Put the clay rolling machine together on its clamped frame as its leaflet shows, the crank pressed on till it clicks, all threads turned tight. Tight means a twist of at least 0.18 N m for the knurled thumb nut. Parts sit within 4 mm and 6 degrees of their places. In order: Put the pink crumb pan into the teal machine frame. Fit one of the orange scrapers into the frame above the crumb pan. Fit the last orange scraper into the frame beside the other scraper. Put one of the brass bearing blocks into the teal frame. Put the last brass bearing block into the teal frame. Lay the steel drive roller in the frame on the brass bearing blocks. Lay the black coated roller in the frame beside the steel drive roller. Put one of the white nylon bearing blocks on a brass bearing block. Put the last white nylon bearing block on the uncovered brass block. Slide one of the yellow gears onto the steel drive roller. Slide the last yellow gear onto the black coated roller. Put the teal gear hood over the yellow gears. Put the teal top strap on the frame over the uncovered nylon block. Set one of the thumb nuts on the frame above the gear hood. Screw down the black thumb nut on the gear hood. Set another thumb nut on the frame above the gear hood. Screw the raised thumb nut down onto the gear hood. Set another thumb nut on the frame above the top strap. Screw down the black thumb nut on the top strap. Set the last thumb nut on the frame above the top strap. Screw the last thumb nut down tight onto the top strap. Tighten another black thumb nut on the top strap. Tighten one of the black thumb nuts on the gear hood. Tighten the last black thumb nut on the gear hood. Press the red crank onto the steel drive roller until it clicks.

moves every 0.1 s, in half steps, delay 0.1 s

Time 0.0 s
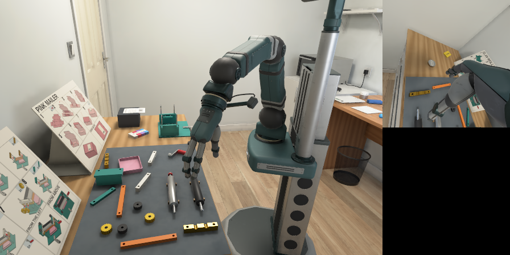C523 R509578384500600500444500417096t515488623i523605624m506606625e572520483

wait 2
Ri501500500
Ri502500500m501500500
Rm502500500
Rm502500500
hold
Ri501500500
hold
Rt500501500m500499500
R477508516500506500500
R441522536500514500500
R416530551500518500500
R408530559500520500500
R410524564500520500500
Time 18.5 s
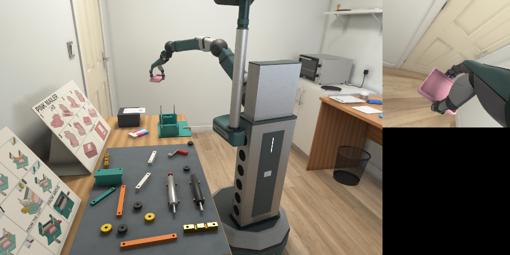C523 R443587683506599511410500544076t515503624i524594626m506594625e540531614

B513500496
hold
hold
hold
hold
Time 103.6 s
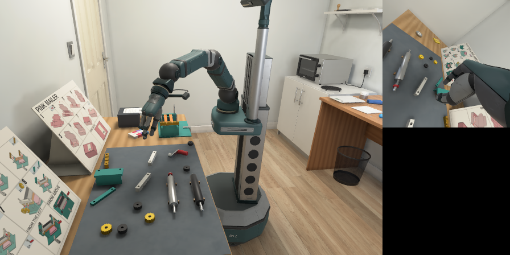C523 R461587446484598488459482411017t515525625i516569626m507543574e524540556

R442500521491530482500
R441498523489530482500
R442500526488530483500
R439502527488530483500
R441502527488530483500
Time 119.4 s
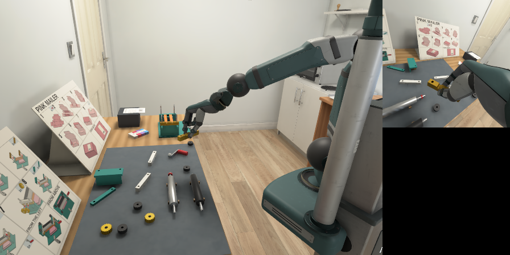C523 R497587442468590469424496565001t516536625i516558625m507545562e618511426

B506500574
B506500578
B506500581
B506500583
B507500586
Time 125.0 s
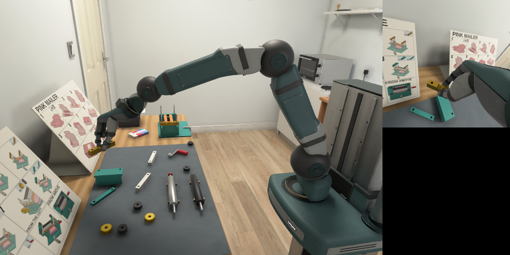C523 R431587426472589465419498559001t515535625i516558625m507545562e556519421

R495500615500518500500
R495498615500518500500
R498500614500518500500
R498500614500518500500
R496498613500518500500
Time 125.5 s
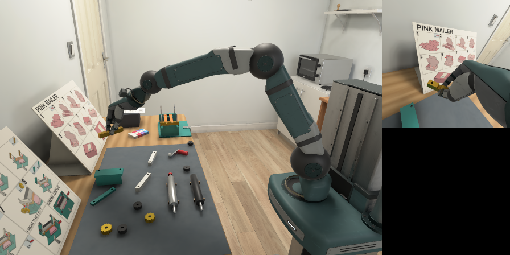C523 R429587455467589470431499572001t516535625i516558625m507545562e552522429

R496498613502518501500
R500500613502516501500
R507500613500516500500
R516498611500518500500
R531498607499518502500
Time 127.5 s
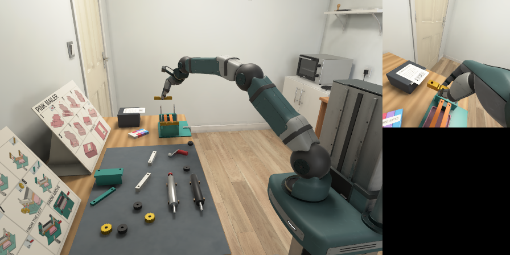C523 R466587564456589494486500599001t516535625i516558625m507545562e552543469

R511536518
R506518507
R504506502
hold
hold
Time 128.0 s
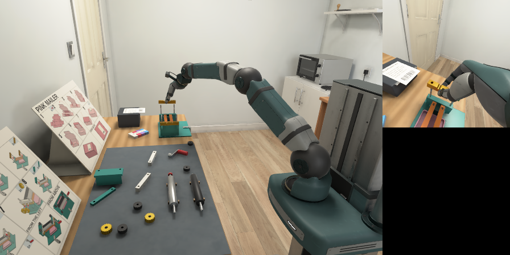C523 R469594569455589496489499599001t516535625i516558625m507545562e552546472

R500500500
hold
hold
R500502500500498496500
R500506500499494493500
R500510500
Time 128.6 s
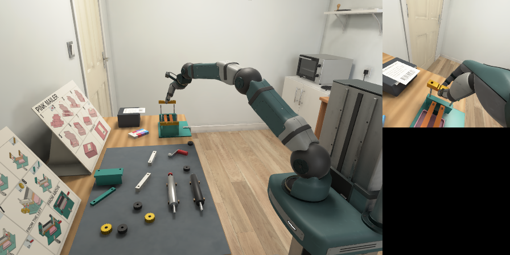C523 R469595569456590495488499599001t516535625i516558625m507545562e552547473

R500510500
R500508500
R500510500
hold
hold
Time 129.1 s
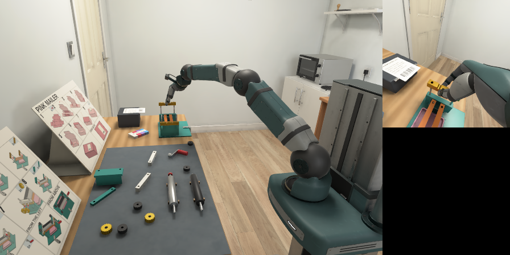C523 R469598570458591494486500599001t516535625i516558625m507545562e551548473

hold
hold
R500512500
R501524498
R500532500
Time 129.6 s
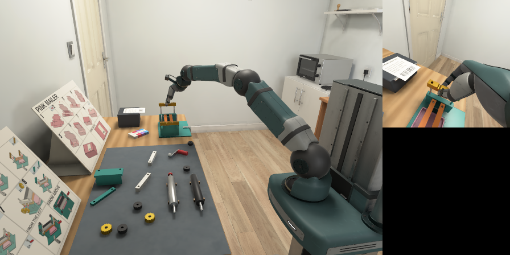C523 R469599570458591495486500599001t516535625i516558625m507545562e551548474

R501530498
R500530500
R500528500
R500524500
R501518498
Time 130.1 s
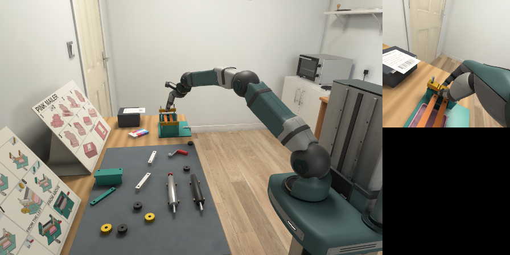C523 R469608570458591494486500599001t516535625i516558625m507545562e551549474

R501510498
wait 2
Rt503522492i504479491
Rt501508498i501492498
Rt500499500i500501500
Rt500497500i500503500
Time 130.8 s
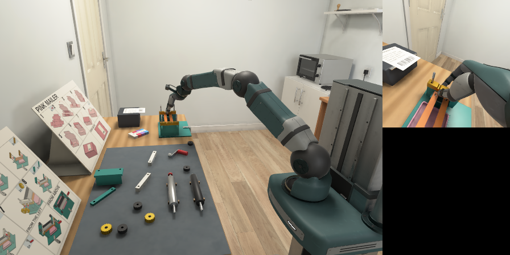C523 R469610569458591495486500599002t516534625i516559626m507545562e551549474

Rt500495499i499504499
Rt500490499i499509499m500499505
Rt500493500i500509500m500499504
Ri500505500m500499508
R500498500t499500500m500500504
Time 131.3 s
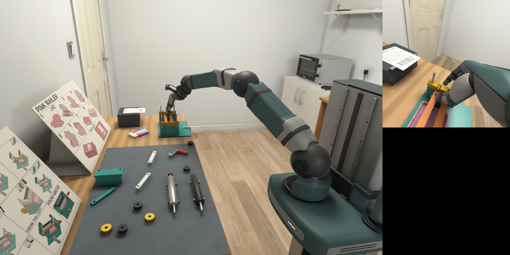C523 R469610569458591494486500599016t515525625i515569625m507544567e551549474

R500482500t500501500i500499500m499500506
R500462500i500499500m499500505
R500444500m500499503
R500434500m500500502
R500424500
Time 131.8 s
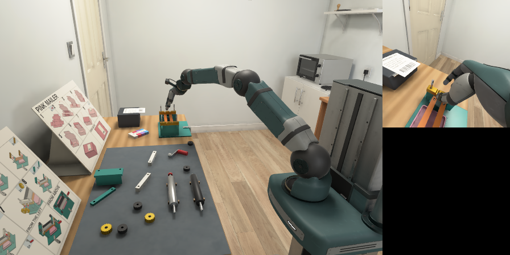C523 R469601569458591495486500599014t515526625i515568625m506543573e551548474

R500420500
R500444500
R500474500
hold
R500498500
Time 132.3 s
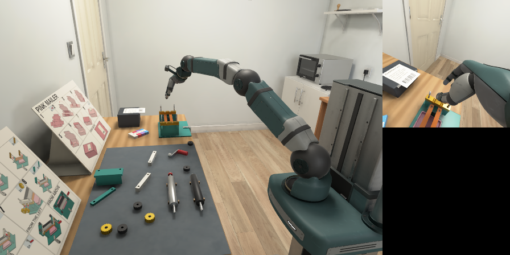C523 R469587570458591494486500599014t515526625i515568625m506543574e551548474

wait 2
Rt500499500i500501501m500500501
Rt500491501i500511502m499501511
Rt500477502i502521502m498515535
Rt500467500i505529500m498537548
Rt500470497i508527497m499558539
Ri507518497m502546519
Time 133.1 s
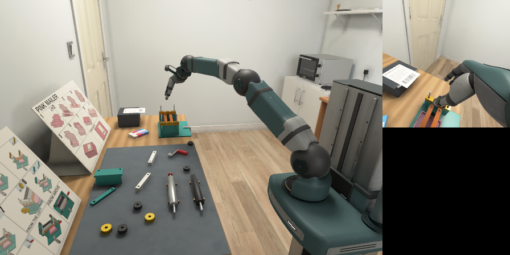C523 R469587569458591495486500599062t515501626i518593627m504563616e551548473

Rm502529503
Rm502513499
hold
Rt500499500
hold
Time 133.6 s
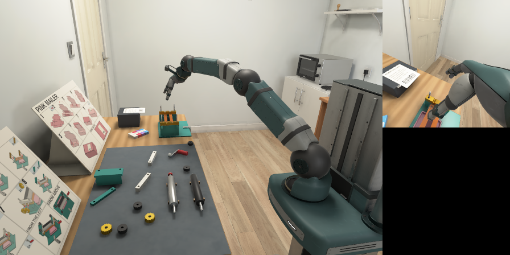C523 R469587569458591495486500599096t515489623i524606624m506605625e551548473

hold
R526498468
R552498436
R570494416
R570500416500500500500
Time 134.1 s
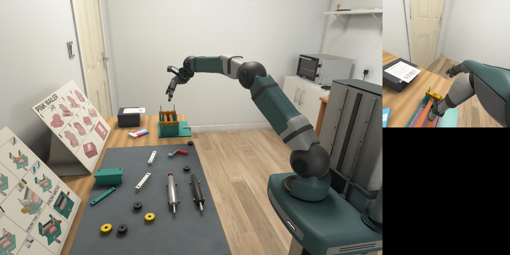C523 R474587563458591495486499599096t515488623i524606624m506606625e557537467

R570504416
R572500412498500499500
R569500413
R568502415
R568502415498500499500
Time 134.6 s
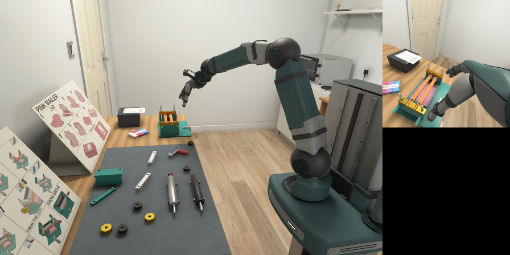C523 R493587540457590496487498599096t515488623i524606624m506606625e573518446

R569500413
R569500413496502498500
R570500416
R570500416
R568500417499500497500
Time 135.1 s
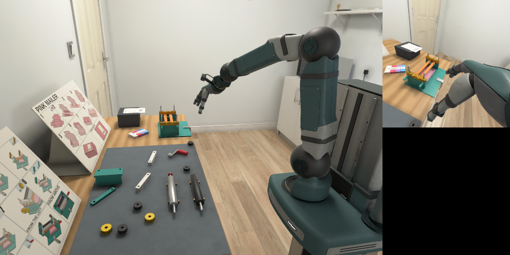C523 R512587518457590496489499599096t515488623i524606624m506606625e589511424

R545500442
R517500477
hold
hold
hold
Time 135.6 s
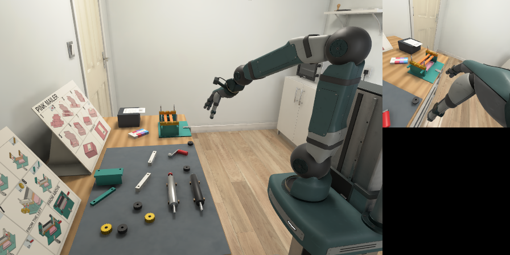C523 R521587506458591496489499599096t515488623i524606624m506606625e598511412

R500500500
B500500502
B500500507
B500500517
B500500528
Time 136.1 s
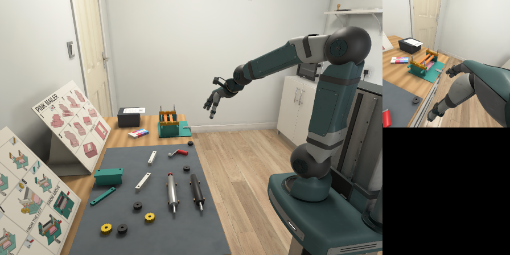C523 R520587505458591495488499599096t515488623i524606624m506606625e598511412

B499500538
R499500497 B499500547
B499500555
B499500562
B499500568
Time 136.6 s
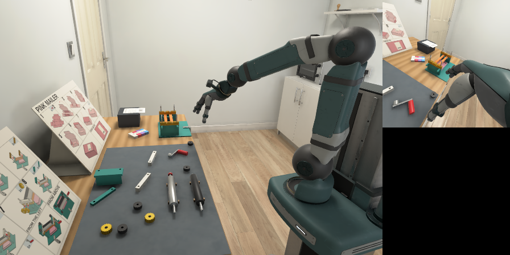C523 R508587489460591489471499596096t515488623i524606624m506606625e600511410

B499500574
R498500499 B499500578
B499500580
B499500582
B499500582
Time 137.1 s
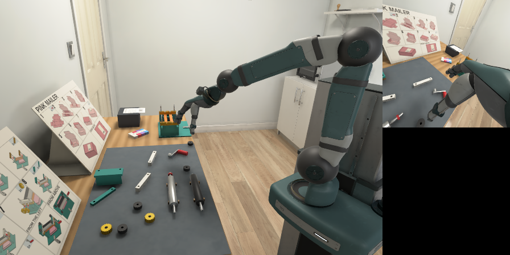C523 R493587458464591478446499584096t515488623i524606624m506606625e604511408

B499500580
B499500578
B499500574
B499500569
B499500563
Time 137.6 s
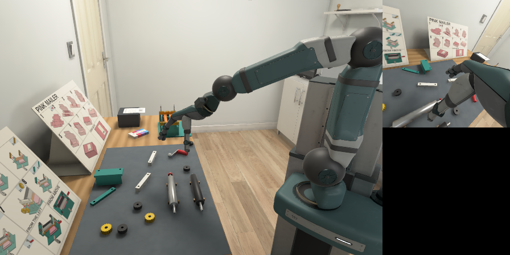C523 R487587426471591469426499567096t515488623i524606624m506606625e607511407

B499500556
R500500500 B499500548
B499500539
B500500529
R500500500 B500500519
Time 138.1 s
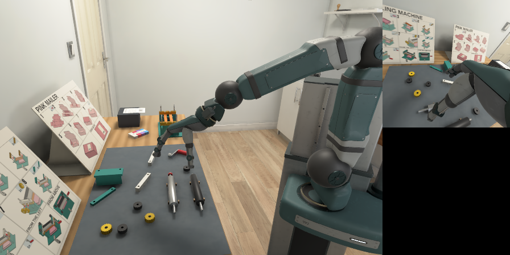C523 R489587403478591464414499551096t515488623i524606624m506606625e610511407

R500500500 B500500509
R499500502
hold
hold
hold
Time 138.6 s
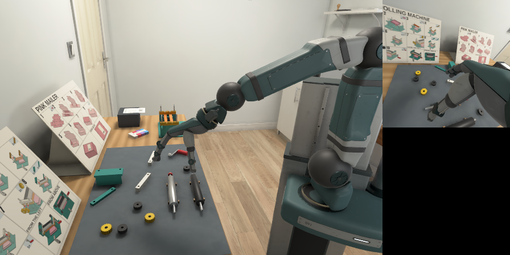C523 R489587399479591464412499548096t515488623i524606624m506606625e610511407

R497514505512490499500t500503501i500496501m500496500
R494528513524478496500t500511501i500485501m500487500
R492534516527474495500t500512501i500485501
R492534516527474495500t500513500i500488500m500487500
R495534515527472495500t500511500i500489500m500488501
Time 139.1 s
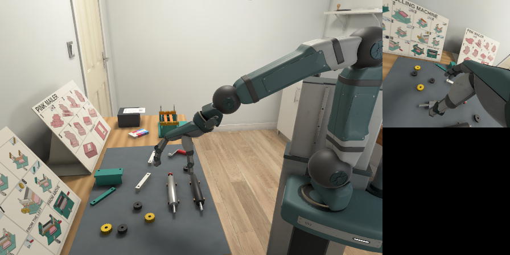C523 R489592401485595473407496536082t515497625i524593626m506596625e606510407

R494534517527472495500t500512500i500488500m500488500
R494534517527472495500t500513500i500489500m500488500
R493534519527472495500t500509500i500499500m500498500
R493534519526472497500t500503500i500497500m500496500
R495532520526472497500t500499500i500499500m500499500
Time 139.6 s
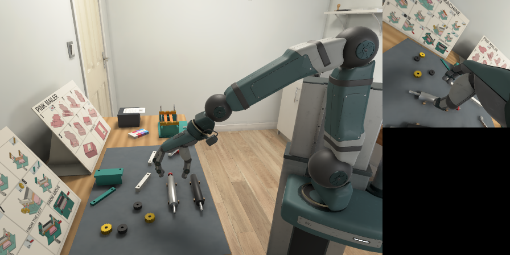C523 R487601406494600495401495510050t515514624i524579626m506580625e598511407

R495532520525472494500t500509499i499492499m500493499
R495530520523474493500t500502500i500499500m500498500
R496520514515482496500t500511499i500495499m500495499
R499510506507490499500t500498500i500503500m500501500
Ri500502500
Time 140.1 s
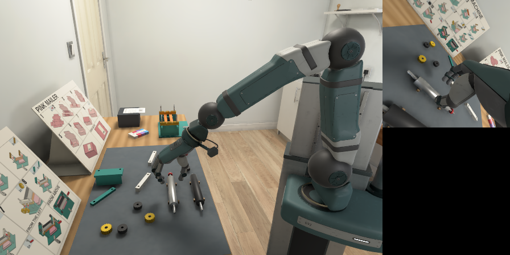C523 R486609412498599515401500485039t515521624i524574625m506575625e591511408

hold
R500500500500500500500
hold
hold
R501524507500502500500
R500546513500504500500
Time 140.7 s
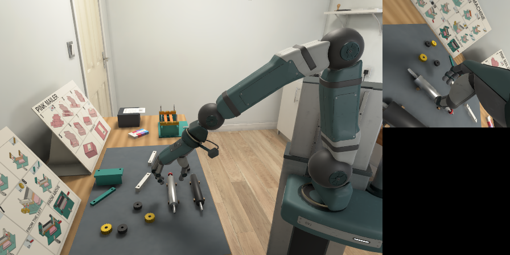C523 R486609412497599516401500484045t515517624i524577625m506577625e591511408

R499548513
R499536506
R500530500
R500526500
R500516500
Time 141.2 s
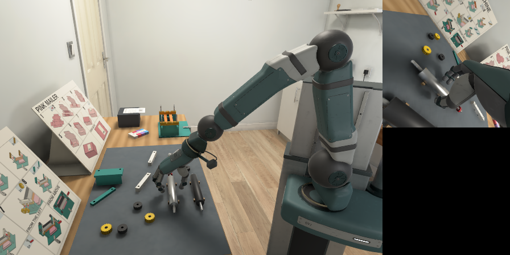C523 R486620414498599516401500486045t515517624i524577625m506577625e584513409

hold
hold
R500500500t500506500i500494500m500495500
Rt500512500i500488500m500489500
Rm500489500
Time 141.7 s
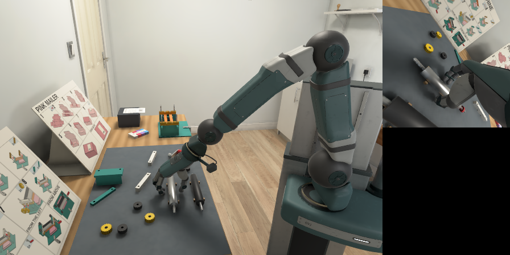C523 R486622414498599516401500486036t515522624i524572625m506573625e583513409

Rt500510500i500488500m500489500
Rt500508500i500495500m500496500
Rt500499500i500499500m500501500
Rt501513496i499494498m500495498
Rt503526489i498487495m499487494
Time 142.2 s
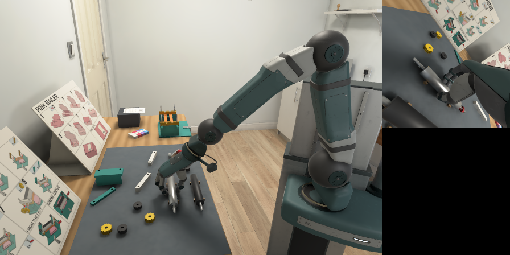C523 R486622414498599516401500486023t515527625i524566626m506566625e583513409

Rt504535484i497481493m499482492
hold
Rt504535485i497480493m499482492
hold
hold
R500474500
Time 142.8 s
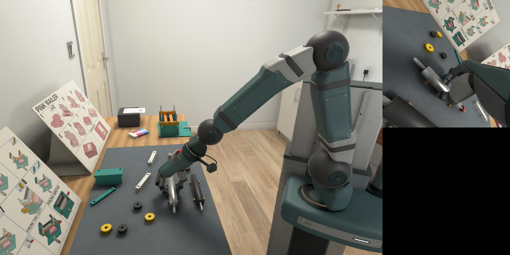C523 R486622414498599516401500486019t515530624i524564625m506564625e583513409

R500446500
R500432500
R500430500
R500422500
R500412500
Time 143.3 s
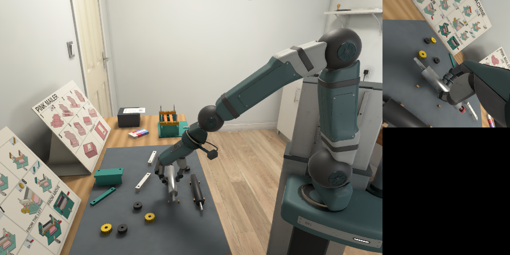C523 R486610414498599516401500486019t515530624i524564625m506564625e591511408

R500406500
R499410502
R499438502
R500470500
hold
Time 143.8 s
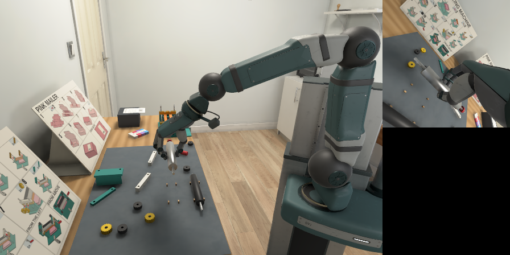C523 R486588414498599516401500486019t515530624i524564625m506564625e600510407

R500496500
hold
hold
B498500501
B492500504
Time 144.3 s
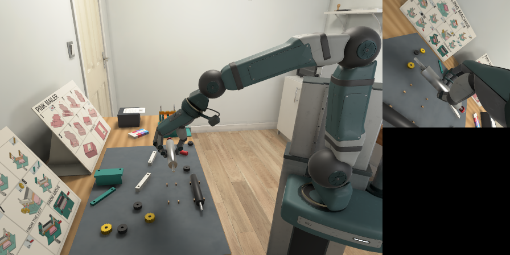C523 R486587414498599516401500486019t515530624i524564625m506564625e600510407

B483500507
B474500511
B466500515
B458499519
B451499522
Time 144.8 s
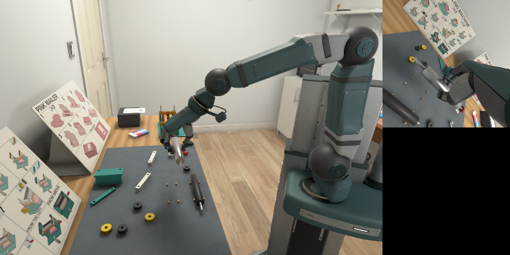C523 R493587422497599516402500481019t515530624i524564625m506564625e607510421

B444499523
R500498500 B439499525
B435498528
B432498530
B429498529
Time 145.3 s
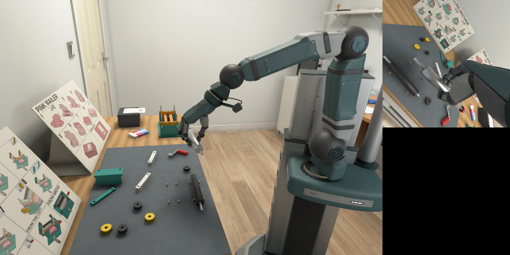C523 R505587439496599516404500473019t515530624i524564625m506564625e617510444

B428498529
B429498530
B430498529
B432498528
B436498527
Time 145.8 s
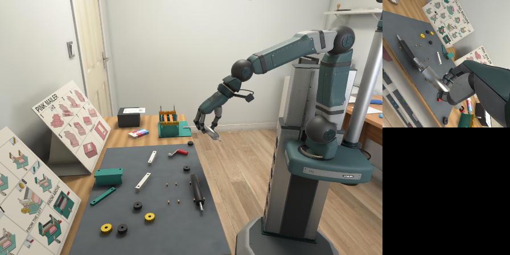C523 R517587462494599515407500463019t515530624i524564625m506564625e629510479

B440498525
B446499521
B453499518
B460499517
B468499514
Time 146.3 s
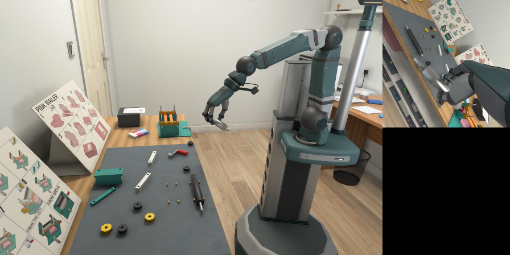C523 R526587481493599514411500455019t515530624i524564625m506564625e636510509

B476499509
B485500505
hold
R500498500
hold
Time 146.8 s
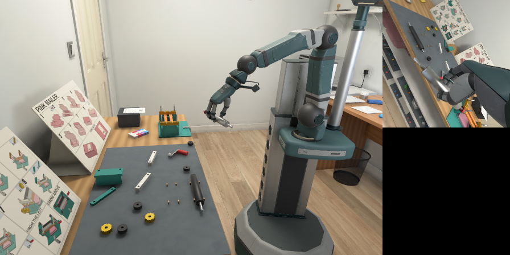C523 R528587487492599514412500453019t515530624i524564625m506564625e637510520

hold
hold
R459498521502506496500 B500500500
R420498544505512494500
R400502559504514491500
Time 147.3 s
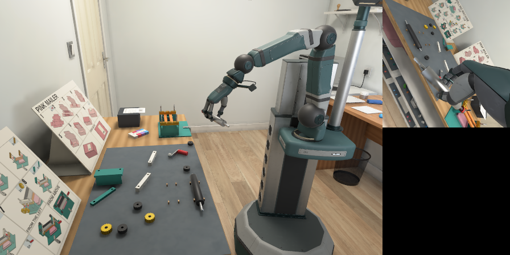C523 R523587490494599515411502455019t515530624i524564625m506564625e635511519

R403500565506512492500
R410498570506512492500
R412498576504514491500
R417498583503514493500
R424498588503512493500t503535484i497480492m500484493
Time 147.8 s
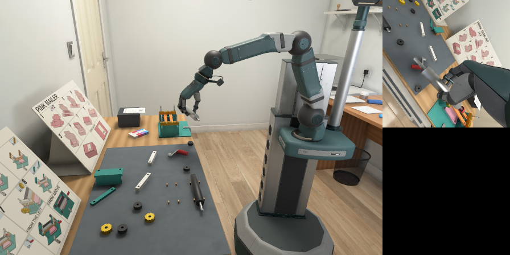C523 R498587507506598519406512467019t515530624i524564625m506564625e610516518

R430500593504512491500
R435500596502512490500
R444498602502514492500
R451498605502514492500
R458500608502512492500
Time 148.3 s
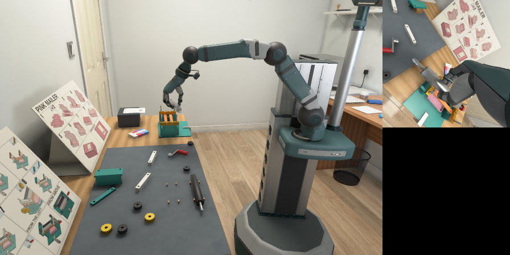C523 R481587532517597520405521479019t514530624i523564625m507564625e590527524

R465508603502510492500
R480530572501508494500
R491552538
R497564512
R500562504
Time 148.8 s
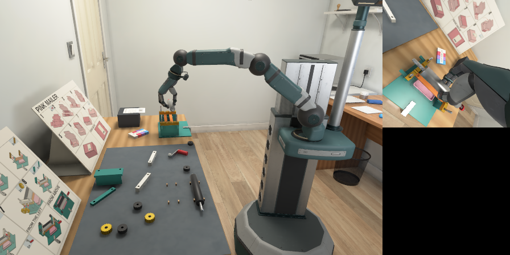C523 R475595550524595519405527486019t514530624i523564625m507564625e577540532

R502544501
R503520499t506535484m498483492
R501504498
hold
hold
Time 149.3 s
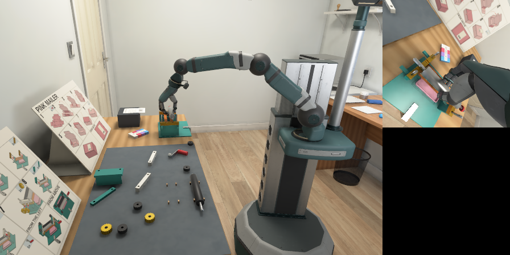C523 R475604550524595520405527485019t515530624i523564625m506564625e577540532

R500498500
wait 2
R502510501500500509500
R504522500501502516500
R504520500501502512500
R503514499
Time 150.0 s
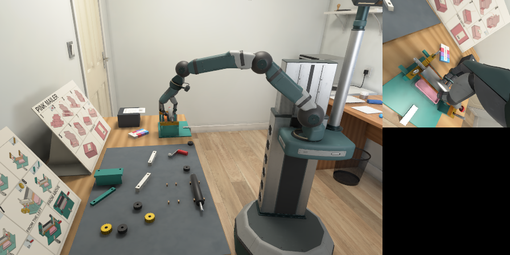C523 R475606550518596520403521486019t515530624i523564625m506564625e579537532

hold
hold
hold
R500498500
R500500500t503527490i498485495m499487495
Rt501510498i500495499m500495499
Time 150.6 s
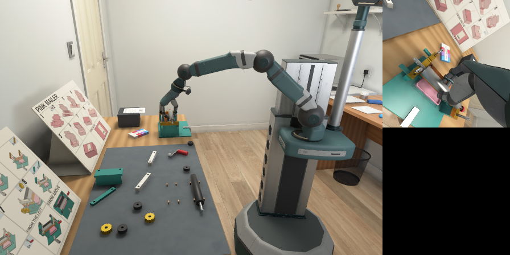C523 R475608550517596520403520487020t515529624i523564625m506564625e580537532

Rt500499500i500501500m500501500
Rt500497500i500503500m500503500
Rt500496500i499505500m500505500
Rt500491500i500509500m500510500
Ri500507500m500507500
Rt500495500i501504500m500504500
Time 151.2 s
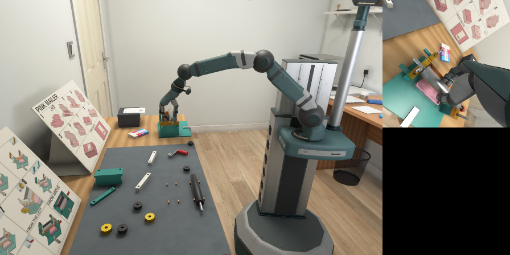C523 R475608550517596520403520487030t515524624i523569626m506570625e580537532

Rt500499500
Ri501501500m500499500
R500498500
R497484496
R494466493500498500500
